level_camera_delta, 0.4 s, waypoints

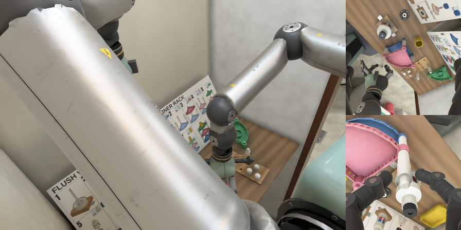R 81 693 439, -1 100 -2, 6 -2 -100, 28, tips 0 -23 144, 23 92 137, 0 22 146, -23 92 137. L -173 381 508, 1 100 -1, -10 1 100, 126, tips 0 76 145, 23 -74 147, 0 -74 147, -23 -74 147. Base. Camera 916, -8 64 76, 99 12 0

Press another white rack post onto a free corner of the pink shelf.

R521461530500500500505t500497500i500511492m500502500r500511492 L500500500 B500500500
